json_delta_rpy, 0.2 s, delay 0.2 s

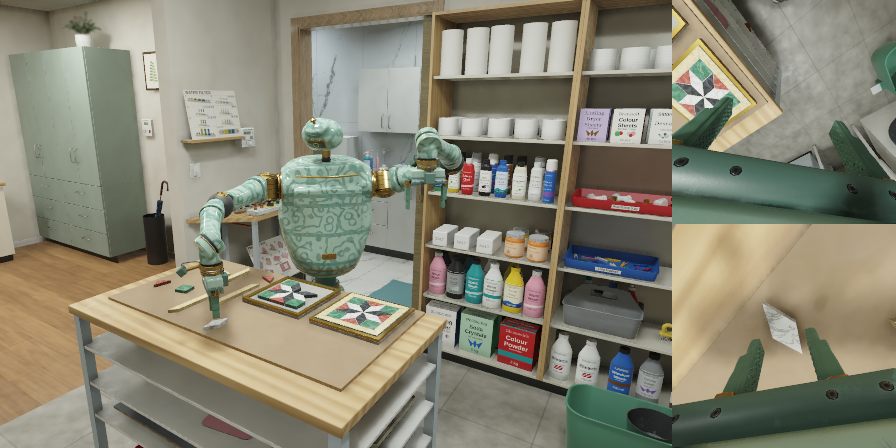R 617 -405 943, 0 0 -100, -96 -27 0, 48. L 482 285 1218, 0 1 -100, 0 100 1, 110. Base. Camera 1949 -208 1555, -96 13 -26, 13 99 0

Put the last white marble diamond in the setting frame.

{"right": {"position": {"x": -0.8, "y": 0.0, "z": -16.8}}}
